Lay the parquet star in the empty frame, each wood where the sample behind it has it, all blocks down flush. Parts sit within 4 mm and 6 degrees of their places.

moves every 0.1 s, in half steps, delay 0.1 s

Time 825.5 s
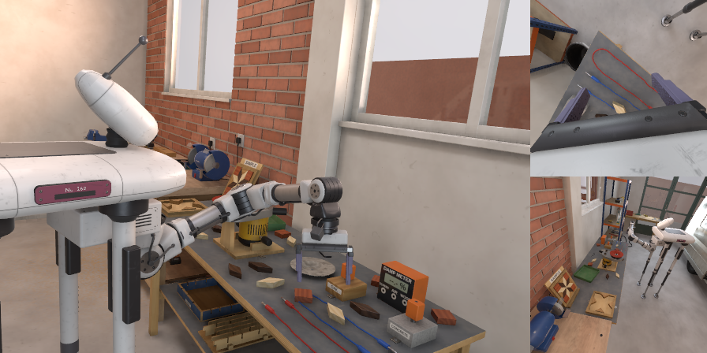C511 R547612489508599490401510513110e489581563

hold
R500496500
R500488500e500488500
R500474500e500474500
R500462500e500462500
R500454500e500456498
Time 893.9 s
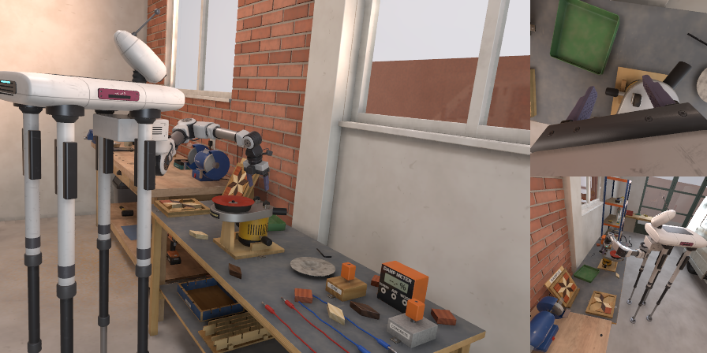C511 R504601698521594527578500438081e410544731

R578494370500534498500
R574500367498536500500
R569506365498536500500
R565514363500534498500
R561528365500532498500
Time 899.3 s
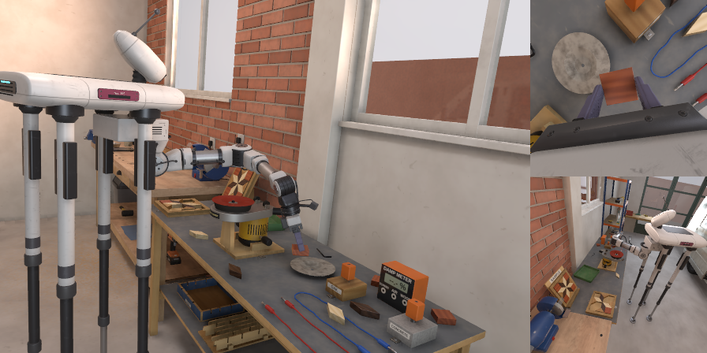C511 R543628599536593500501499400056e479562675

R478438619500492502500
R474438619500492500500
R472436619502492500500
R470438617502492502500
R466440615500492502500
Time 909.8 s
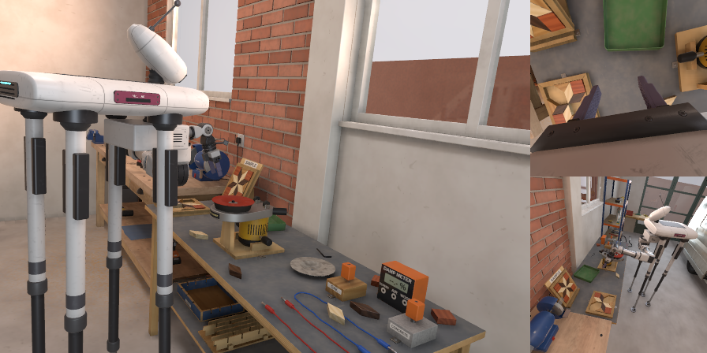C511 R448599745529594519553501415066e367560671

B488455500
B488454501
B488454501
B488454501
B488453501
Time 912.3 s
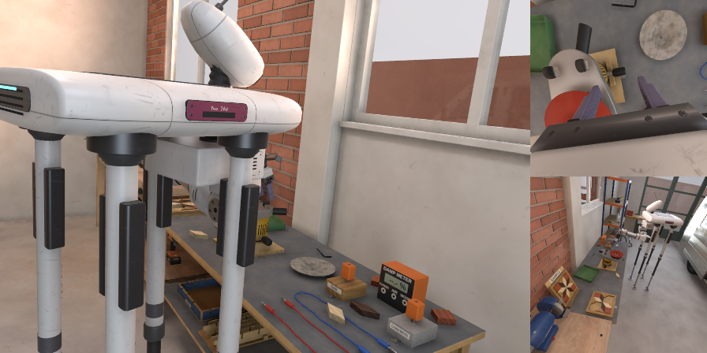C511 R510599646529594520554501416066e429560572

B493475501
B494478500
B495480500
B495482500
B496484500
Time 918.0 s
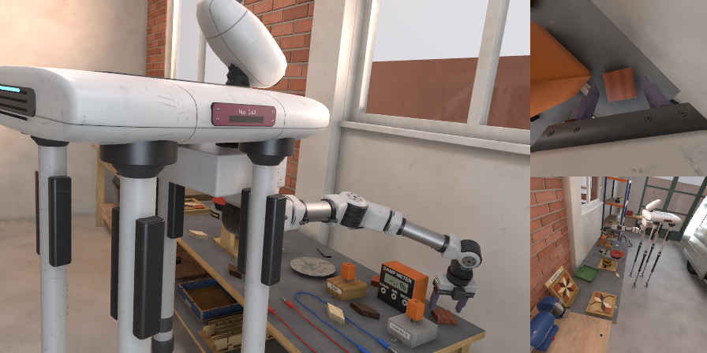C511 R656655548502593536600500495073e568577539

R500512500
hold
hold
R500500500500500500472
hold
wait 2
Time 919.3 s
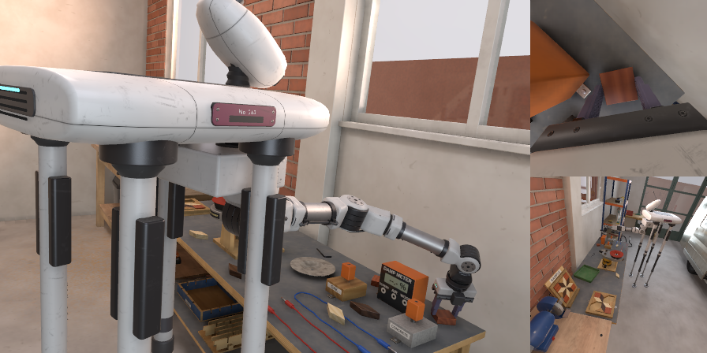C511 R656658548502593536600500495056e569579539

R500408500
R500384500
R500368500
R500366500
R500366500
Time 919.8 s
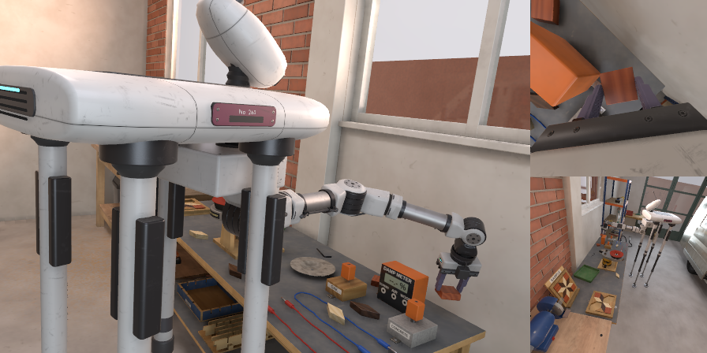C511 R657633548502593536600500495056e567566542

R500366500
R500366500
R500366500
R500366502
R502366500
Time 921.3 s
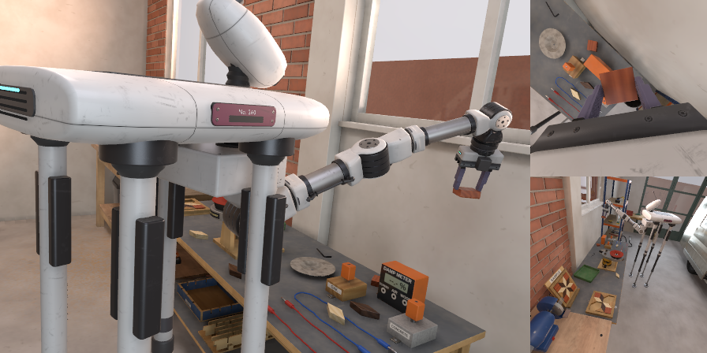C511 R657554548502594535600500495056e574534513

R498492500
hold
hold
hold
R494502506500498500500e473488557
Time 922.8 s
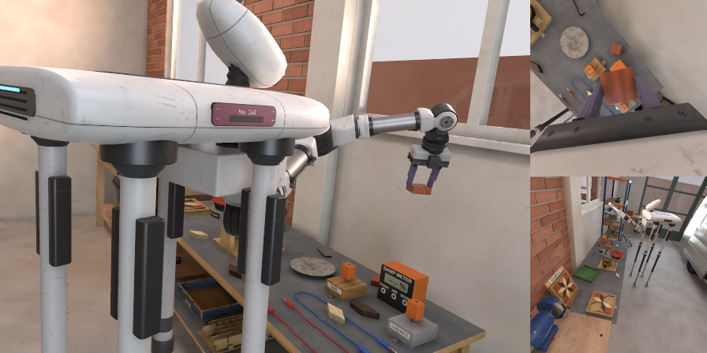C511 R624559565498593536600500505056e537527552

R389524557500490502500
R391524557500490502500
R391524557500488502500e396512529
R391522557498488500500
R391524557498490500500
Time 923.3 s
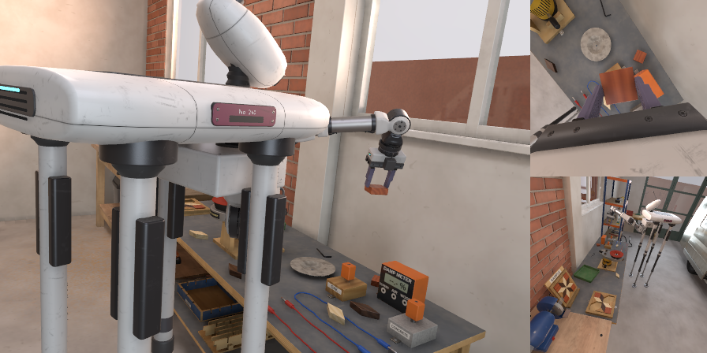C511 R595565580495593536599500515056e509527562

R391524555500490500500
R391522555500490502500
R391522557500490502500
R391524557500490500500
R393524555500490500500
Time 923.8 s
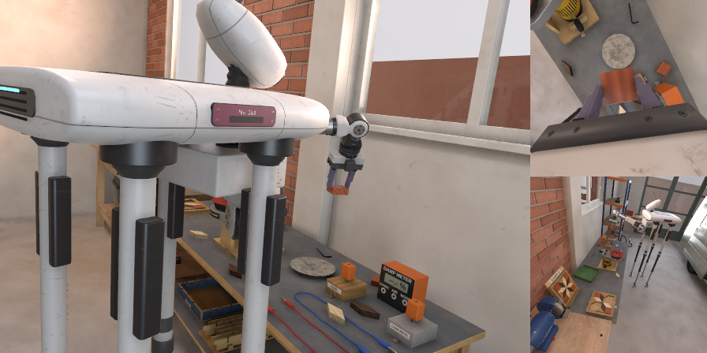C511 R566571595491593535597500524056e482531564

R393522555500488500500e417526486
R393522557500488500500
R391524557500490500500
R391524555500490502500
R391522555500490500500
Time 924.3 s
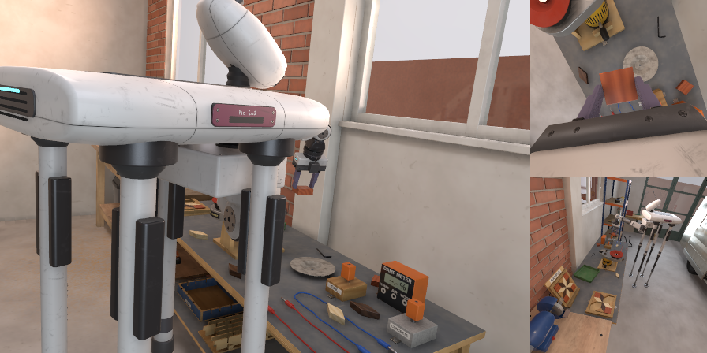C511 R537578610489593534594499534056e460537560

R393522557500490500500
R393524557500490500500
R393524557500490500500
R393522557502490500500
R391522555502490500500
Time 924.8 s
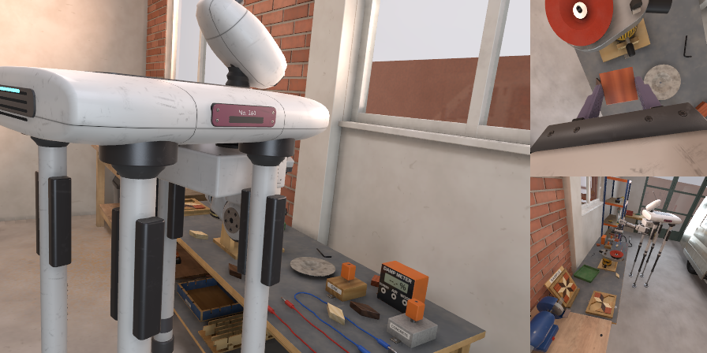C511 R509584625485594532591500542056e445543553

R391522555500490500500
R393522557500488500500
R395522557500490500500
R399520553502490502500
R420516540502492500500
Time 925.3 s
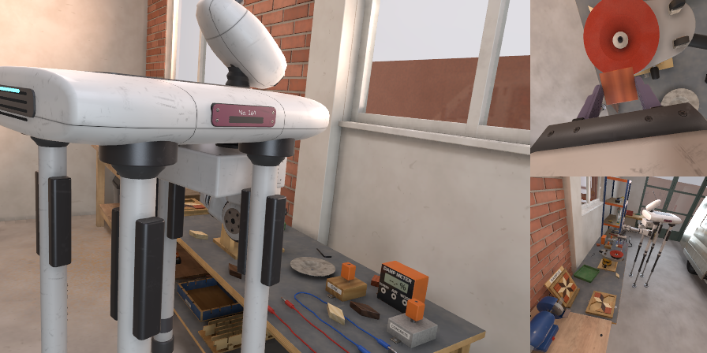C511 R480590640482594530586500551056e437549549

R447512527
R475504515500498500500
hold
hold
hold
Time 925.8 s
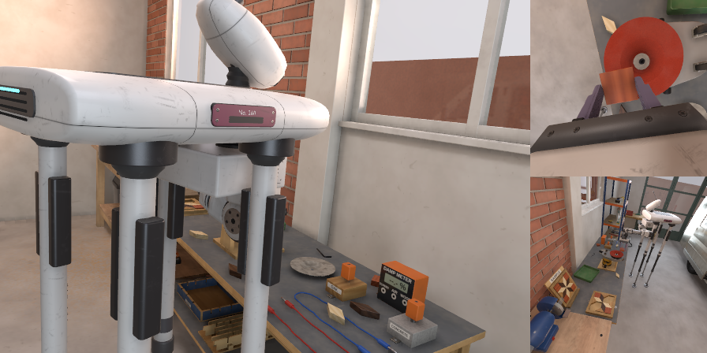C511 R467593646481594530584500554056e436551549

hold
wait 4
B500502500
B501505500
B502508500
B503511500
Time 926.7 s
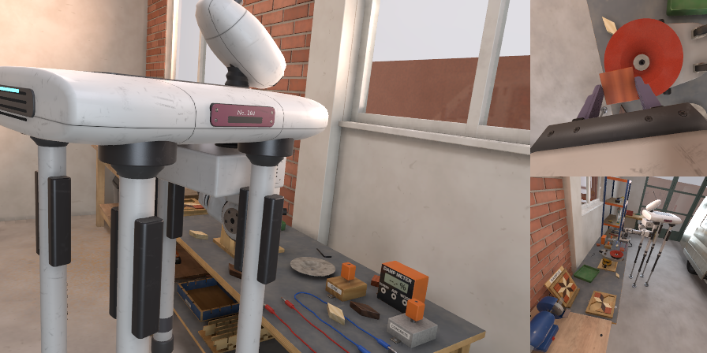C511 R467593647481594530584500554056e436551550

B504514500
B505517500
B505520500
B506523500
B507525500
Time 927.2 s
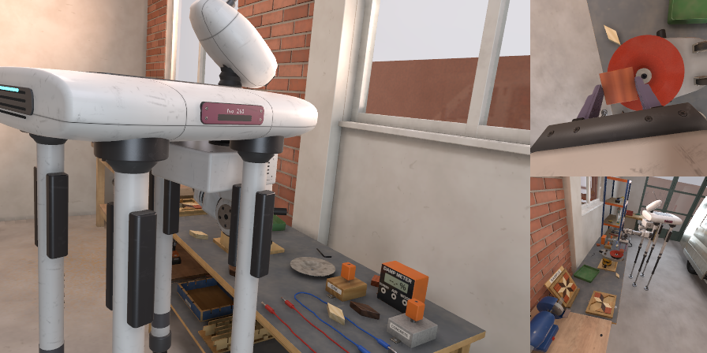C511 R462593655481594530584500554056e432551557

B507528500
B508530499
B509533499
B509535500
B509537500
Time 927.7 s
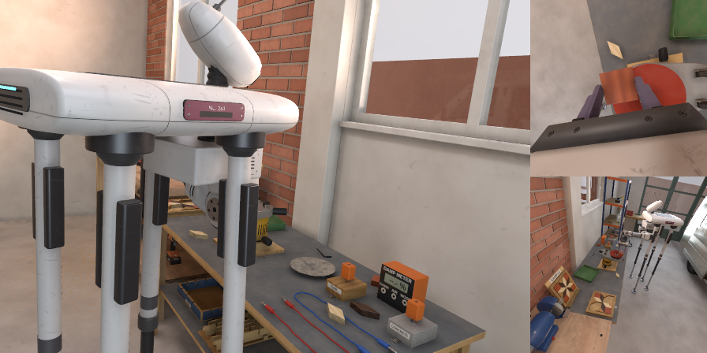C511 R453593669481594530584500554056e423551570

B510539500
B511541500
B511542500
B511543499
B512544499
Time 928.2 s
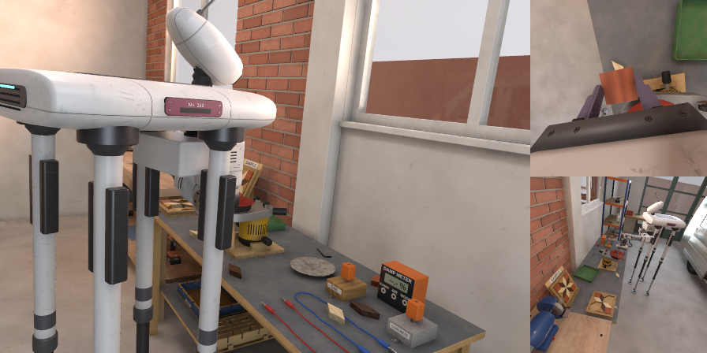C511 R441593687481594530584500554056e411551588

B512545500
B512546500
B512547500
B512547500
B512547500
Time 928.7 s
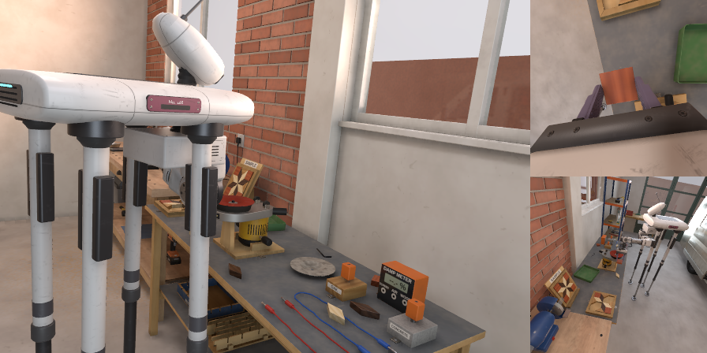C511 R427593708481594530584500554056e398551609

B512546499
B513546499
B512546500
B512545500
B511544500
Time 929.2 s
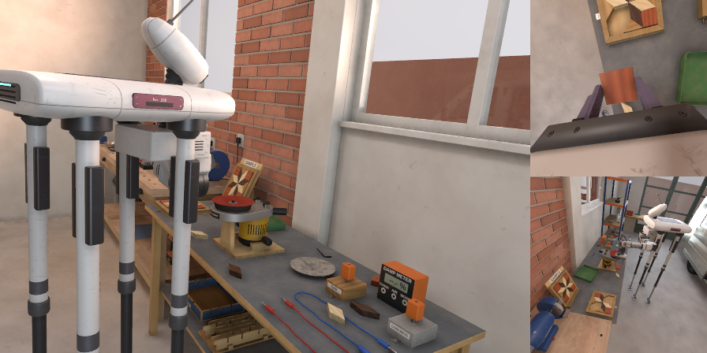C511 R414593729481594530584500554056e384551630

B511543500
B511541500
B511539499
B510538499
B509536500
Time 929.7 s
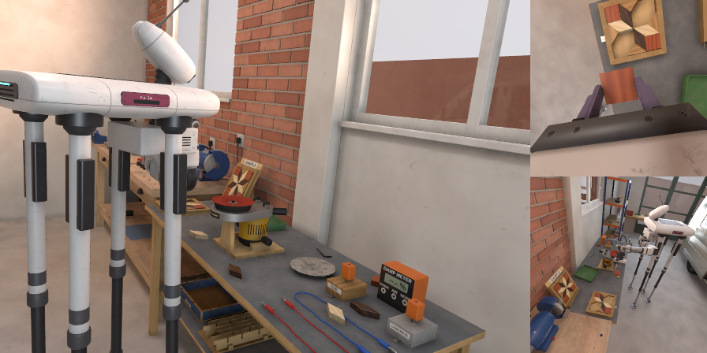C511 R402593748481594530584500554056e372551649

B509534500
B508531500
B508529500
B507527500
B506524500
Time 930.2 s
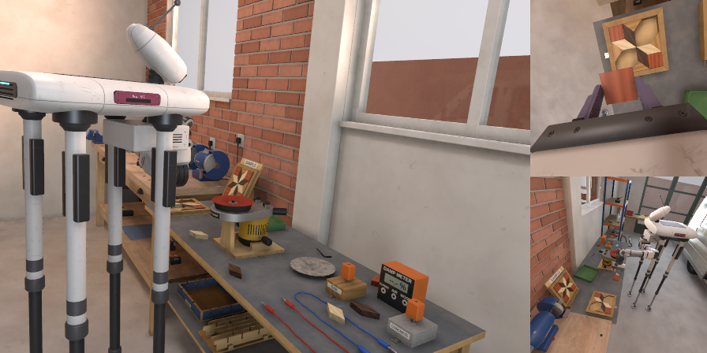C511 R392593763481594530584500554056e362551665

B505521500
B505518500
B504515499
B503512499
B503510500
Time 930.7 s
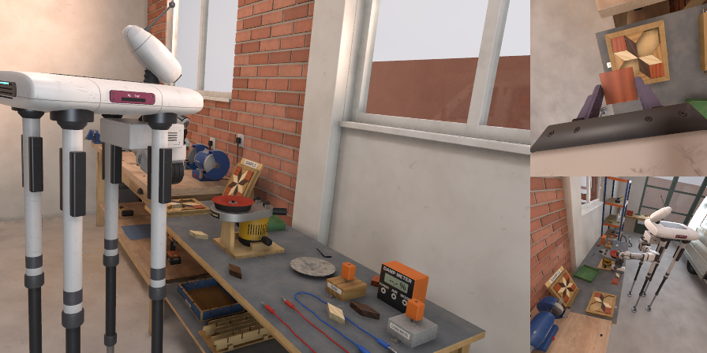C511 R387593772481594530585500553056e356551674

B502507500
hold
hold
hold
hold
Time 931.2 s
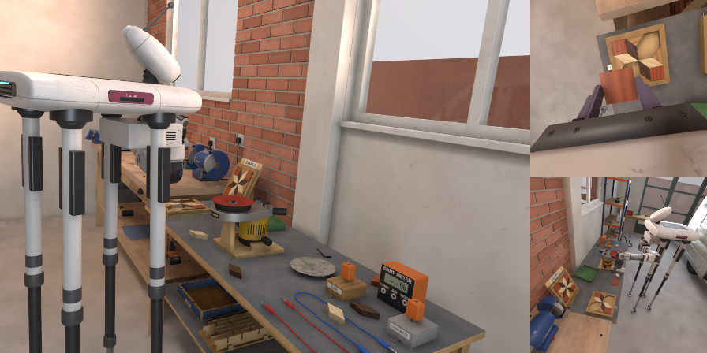C511 R386593773481594530585500553056e354551677

hold
R502520500
R504542498
R506576496
R506602496
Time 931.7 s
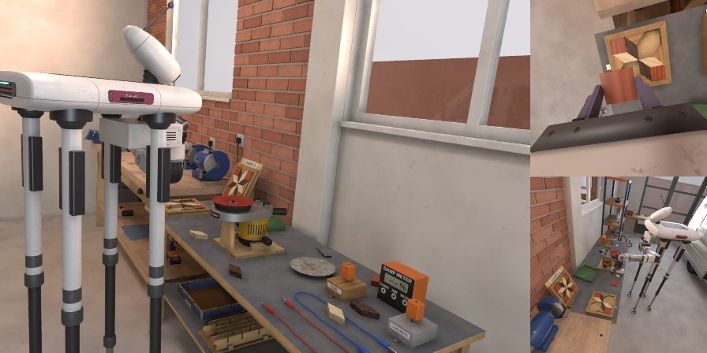C511 R386599773481594530585500553056e354553677

R508618496
R508620496
R510620494
R508618496
R508604496502500500500
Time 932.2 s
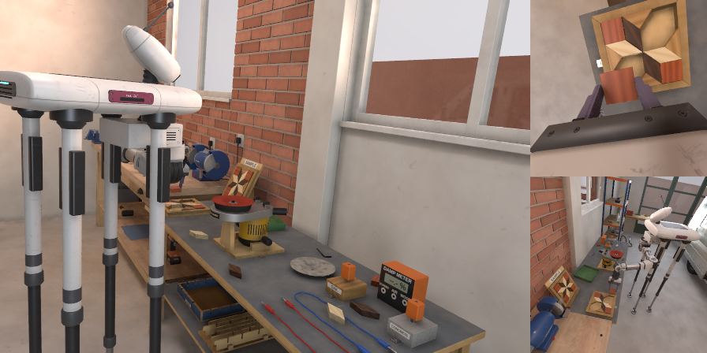C511 R389630772481594530585500553056e352567677

R506582498
R502548498
R500522498
R500506500
hold
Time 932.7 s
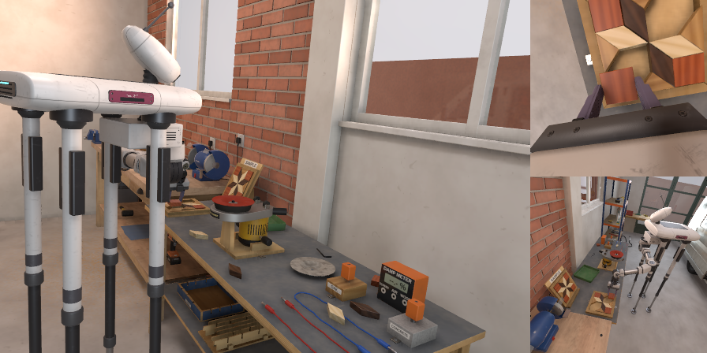C511 R390645772481593531585500553056e352576678

hold
hold
R500508500
R500520500500502500500
R500528500
R500530500
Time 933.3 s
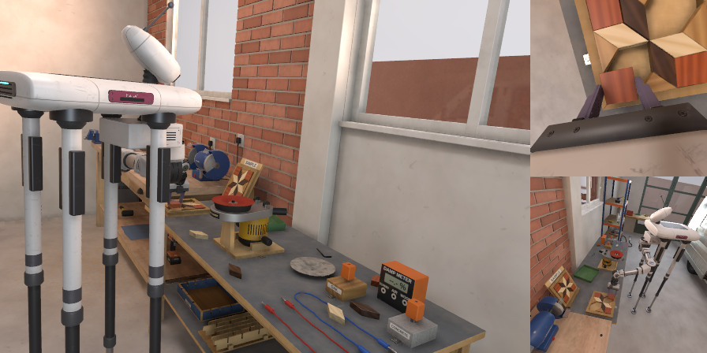C511 R390648772481593531585500552056e352577678

R500528500
R500526500
R500518500
R500510500500500500510
hold
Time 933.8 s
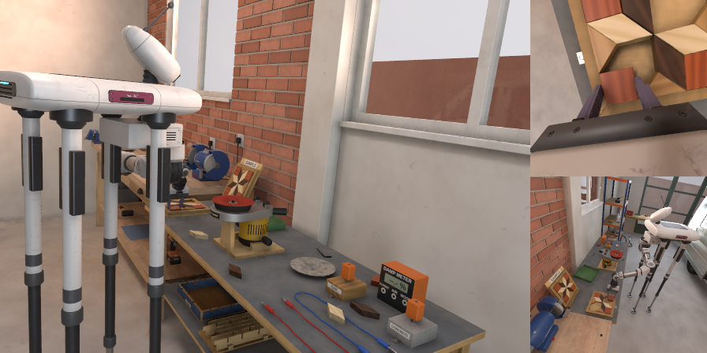C511 R390654772481593531585500552056e353580678

hold
hold
hold
hold
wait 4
R500474498
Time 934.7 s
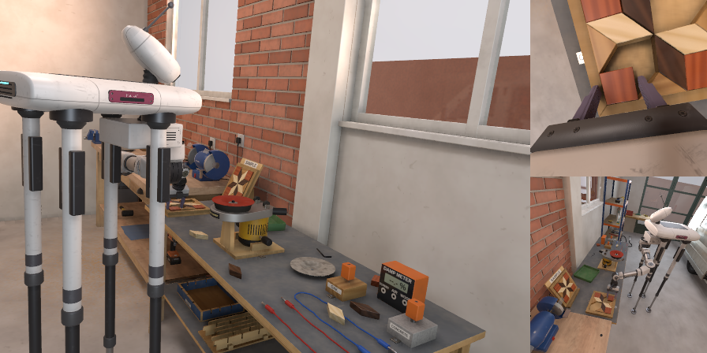C511 R390655772481593531585500552066e353581678

R506448494
R539430474500506500500
R576428452500514500500
R599436437500520502500
R608444429498522500500
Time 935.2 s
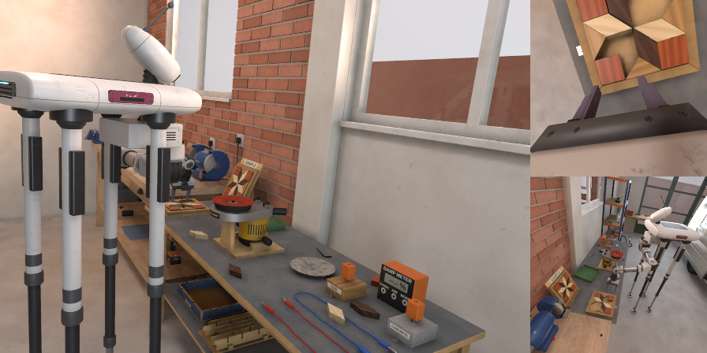C511 R400640765483593532588500547066e352573677

R610450425498524500500
R612450423498526500500e515478513
R612450421500528500500
R610450421500528500500
R608450421498530500500
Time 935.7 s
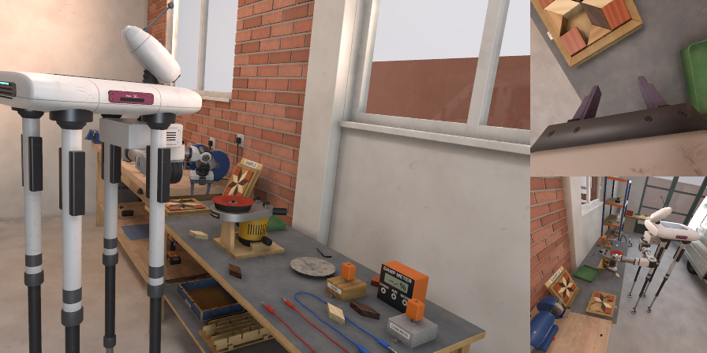C511 R429626745491593535597500525066e355566680

R608450419498532500500
R606450419500534500500
R606450417500534500500
R604452415498534500500
R604452413498534500500
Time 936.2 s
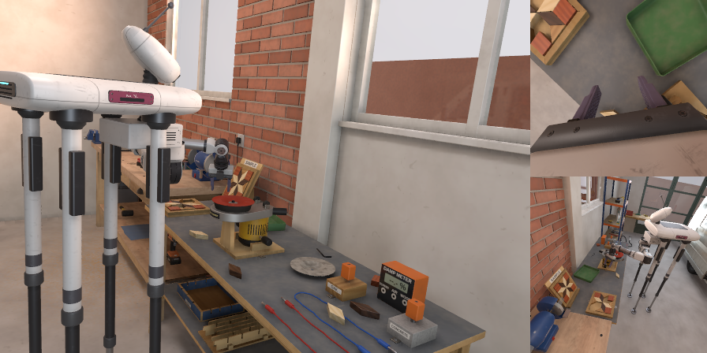C511 R458613723501593536600500496066e366558687

R602454413500536500500
R602458411500538500500
R602466409500538498500
R605474405498538498500
R603484401498540500500e601494525
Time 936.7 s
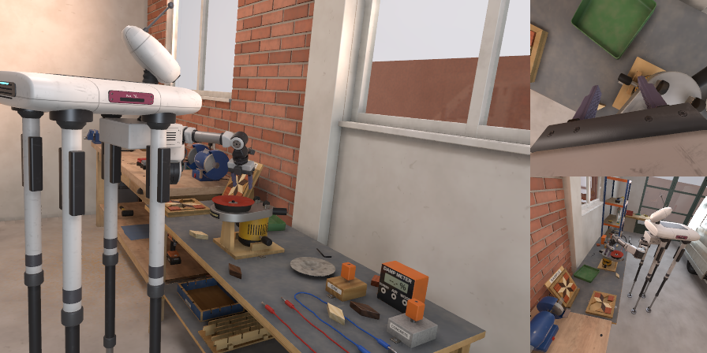C511 R485602699513593534593500463066e385551695

R603490401500540500500
R601496399500540498500
R599502397500540498500
R597506395500540500500
R595510392498540500500
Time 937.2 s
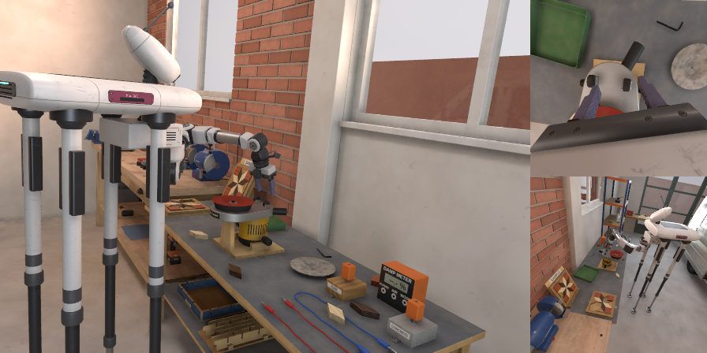C511 R512600672525593527573500432066e414548699

R593516390498540498500
R591520390500540498500
R589524390500538498500
R589528390498538498500
R587530388498536498500
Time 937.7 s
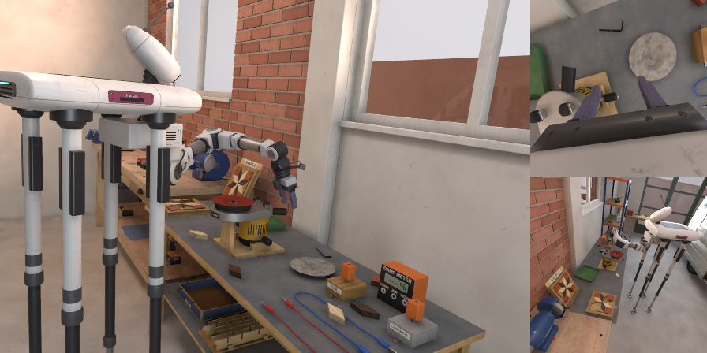C511 R537605643533593517545500411066e445550693

R583530388500536498500e605530447
R582530386500536498500
R582530386498534500500
R580530384498534498500
R578530384500532498500
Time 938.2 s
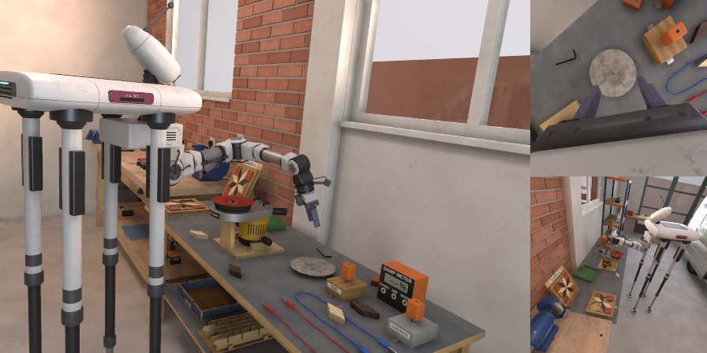C511 R558613612536593505514500401066e473556678

R576530383500532498500
R574530381498530498500
R574532381498528498500
R572534381498526498500
R570536381500526498500
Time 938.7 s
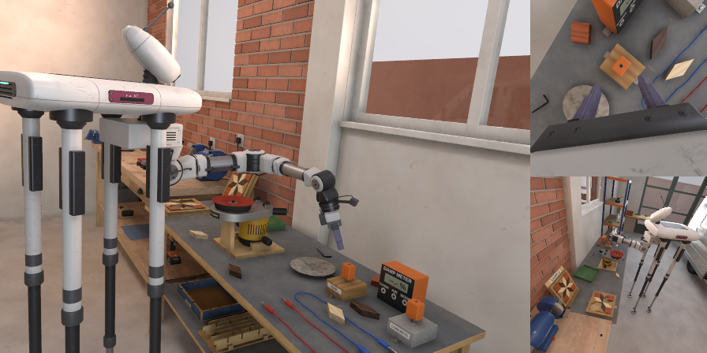C511 R578622580536593494486500401066e493564653

R566542381500524498500
R561558389498520498500
R553576404498514498500
R537582436498508498500
R522574465500504498500
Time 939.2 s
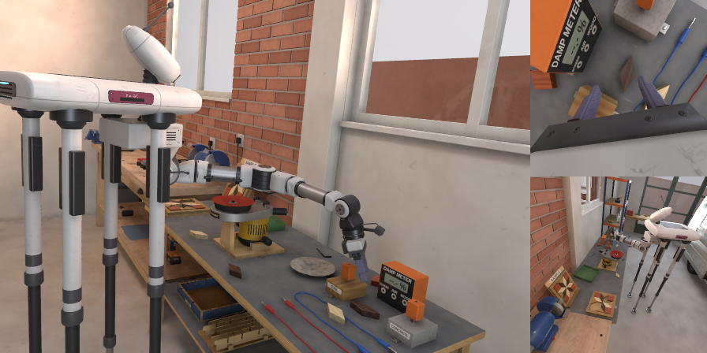C511 R592637551535593488468499405066e504574621

R510548490500502498500
R504520500
R502504504
hold
hold
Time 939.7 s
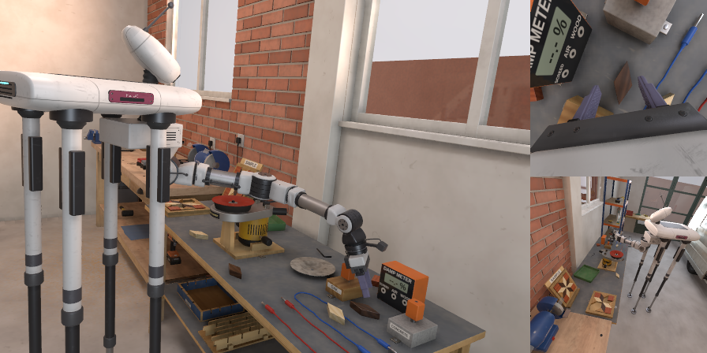C511 R594645548535593487466500406066e504580613

R500514498
R498528496
R496540494500502500500
R496544496
R498540498
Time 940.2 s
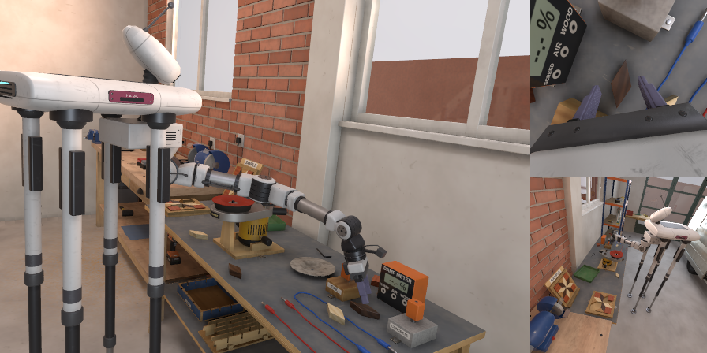C511 R594651547535593487466500406066e503582612

R500530500
R500522502
R500512500
R500504500
hold
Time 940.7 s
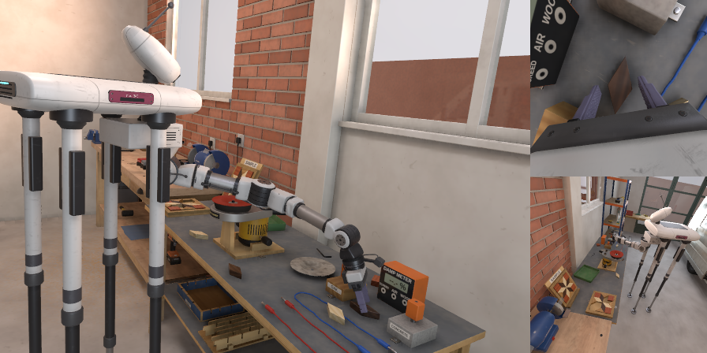C511 R594658547535593487466500406066e503586611

R500500500500500500462
hold
hold
hold
hold
hold
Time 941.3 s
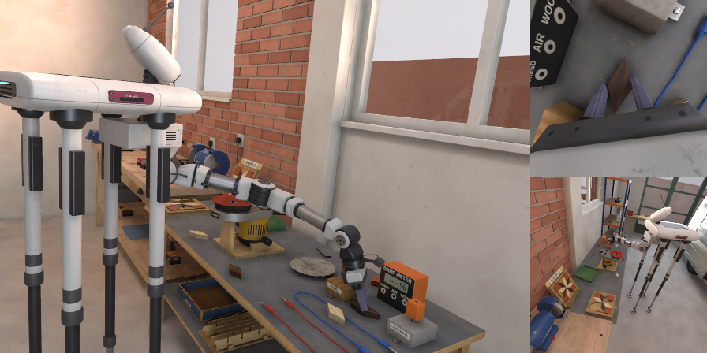C511 R594658547535593487466500406040e503586611

hold
hold
R502476492
R505446486
R496408502500498500500
R483384529500496500500
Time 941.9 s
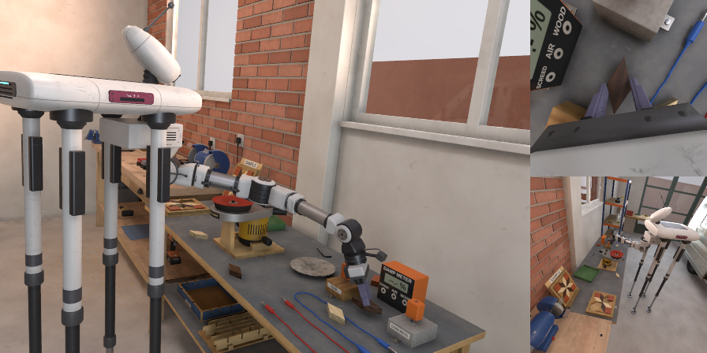C511 R594650546535593487466500406039e503584610

R469376567500492502500
R453388594500490502500
R442408617502486502500
R436424629502484502500
R429442635500482502500
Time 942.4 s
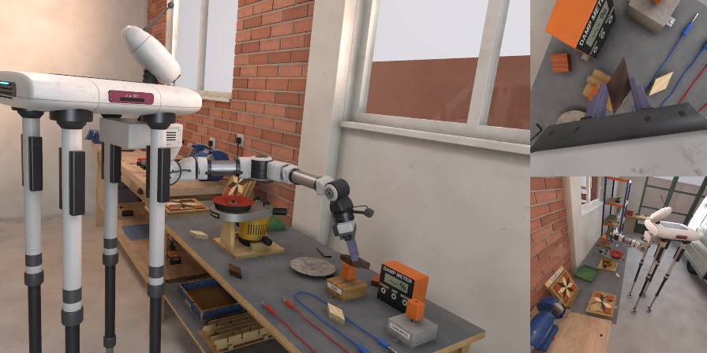C511 R583622567537593490475500403039e501567636

R425456639500480502500
R421464640500478502500
R419468640502478502500e414480614
R417468638502476502500
R415468636500476502500
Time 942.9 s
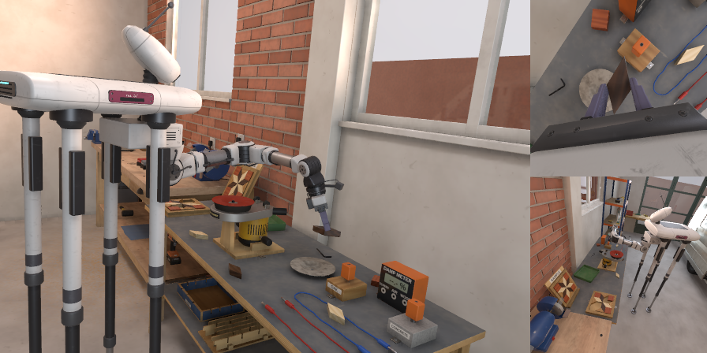C511 R564610603538593497493500400039e482558669

R413468636500474502500
R411470636500474502500
R409470634500472502500
R408468632500472500500
R404470632500472500500
